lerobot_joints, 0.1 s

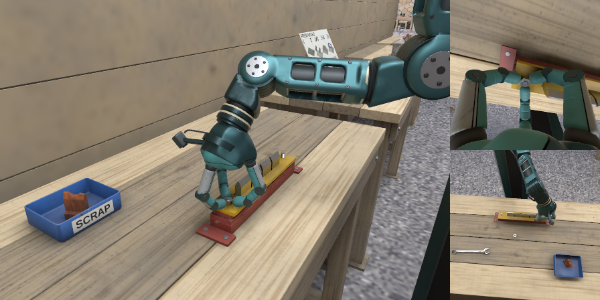R joints 5 -8 99 34 -70 118, 371 31 46, -1 -1 -100, -63 -78 1, 17, tips 0 -17 136, 15 9 136, -14 8 136. Torso joints 815. Base. Camera 301 563 389, 13 -91 -40, -99 -15 1
{"j1.pos": 5.1, "j2.pos": -8.0, "j3.pos": 99.4, "j4.pos": 34.0, "j5.pos": -70.5, "j6.pos": 118.2, "grip.pos": 12, "thumb_x.pos": 0.0, "thumb_y.pos": -17.2, "thumb_z.pos": 135.9, "index_x.pos": 15.0, "index_y.pos": 8.7, "index_z.pos": 135.7, "middle_x.pos": -14.4, "middle_y.pos": 8.3, "middle_z.pos": 135.6, "t1.pos": 814.6, "forward.pos": 0.0, "left.pos": 0.0, "turn_left.pos": 0.0}

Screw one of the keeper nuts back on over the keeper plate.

{"j1.pos": 7.7, "j2.pos": -2.9, "j3.pos": 94.1, "j4.pos": 39.6, "j5.pos": -88.5, "j6.pos": 94.1, "grip.pos": 11, "thumb_x.pos": 0.0, "thumb_y.pos": -16.2, "thumb_z.pos": 136.3, "index_x.pos": 13.5, "index_y.pos": 7.7, "index_z.pos": 136.1, "middle_x.pos": -13.9, "middle_y.pos": 7.8, "middle_z.pos": 136.0, "t1.pos": 814.6, "forward.pos": 0.1, "left.pos": 0.0, "turn_left.pos": 0.0}
